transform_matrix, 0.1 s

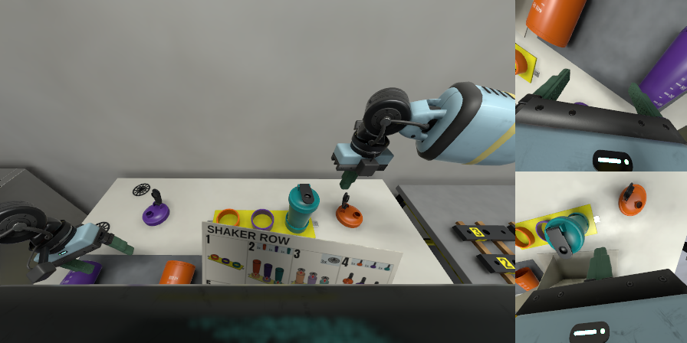R 407 -240 259, 0 1 -100, 1 -100 -1, 0. L 260 405 117, -2 -29 -96, -32 91 -26, 106. Base. Camera 100 0 616, 71 0 -71, 0 -100 0
right matrix: 1.000 0.005 -0.001 0.407 0.005 -1.000 0.007 -0.240 -0.001 -0.007 -1.000 0.259; gripper: 0.000
left matrix: -0.948 -0.317 -0.024 0.260 -0.297 0.911 -0.285 0.405 0.113 -0.263 -0.958 0.117; gripper: 0.106
base: 0.000 0.000 0.000

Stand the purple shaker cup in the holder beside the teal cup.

right matrix: 1.000 0.005 0.000 0.407 0.005 -1.000 0.006 -0.240 0.000 -0.006 -1.000 0.259
left matrix: -0.982 -0.190 0.006 0.224 -0.189 0.973 -0.134 0.463 0.020 -0.133 -0.991 0.116
